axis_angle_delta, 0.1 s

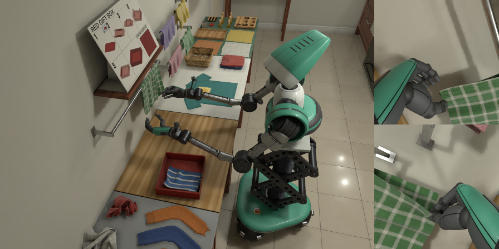R 761 -88 250, 71 68 17, 71 -69 -17, 0, tips 15 43 124, 22 51 126, 6 47 123, -13 47 122, -28 49 109. L 739 168 261, 65 -74 19, -76 -62 17, 40, tips 15 -19 124, 21 -75 125, 4 -75 125, -12 -75 121, -28 -77 109. Base. Camera 195 1247 1303, 22 -70 -68, -97 -25 -6

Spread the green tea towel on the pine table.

right position: -1.6 -0.3 0.3; thumb: 0.6 4.3 -2.7; index: -0.4 -2.7 -1.4; middle: -0.1 -0.8 -0.4; ring: 0.0 0.1 0.0; little: 0.0 0.0 0.0
left position: 0.0 0.0 0.0; gripper: 4.1; thumb: 0.0 0.0 0.0; little: 0.0 0.0 0.0
base: 0.0 0.0 0.0
